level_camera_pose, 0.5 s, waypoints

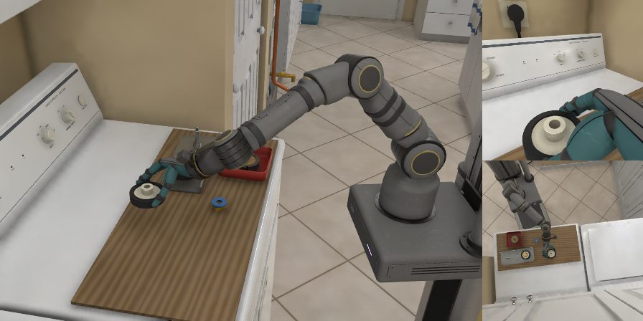R -178 670 913, -61 72 -33, -47 0 88, 70, tips 13 0 105, 20 83 106, 5 81 105. Camera 782, 1 54 84, 100 -2 0
R456667478439572467453500588070t500500500i500500500m500500500

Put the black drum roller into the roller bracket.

R477668526430572501501500600055t500516501i499495501m500489500
